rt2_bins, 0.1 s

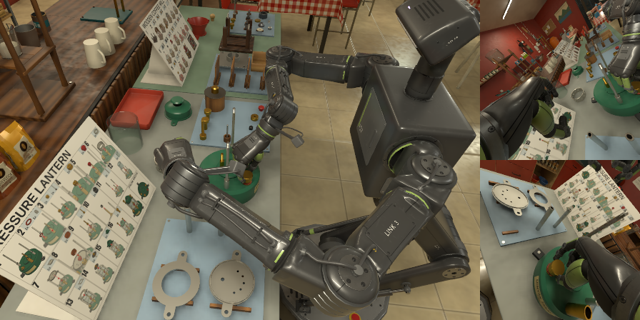R 412 49 93, 2 1 -100, 81 58 2, 12, tips 3 27 124, 27 65 125, 7 45 70, -10 41 62, -21 40 56. L 563 191 245, 14 -35 -93, -37 85 -37, 28, tips 16 -17 107, 16 -76 108, 6 -44 74, -10 -40 66, -21 -39 59. Base. Camera 408 705 808, 3 -71 -71, -99 -9 5

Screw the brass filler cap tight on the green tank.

0 128 128 128 128 128 128 252 129 128 128 126 128 128 128 128 128 128 128 128 128 128 128 128 128 128 128 128 128 181 128 128 128 128 128 128 128 128 128 128 128 128 128 128 128 128 128 128
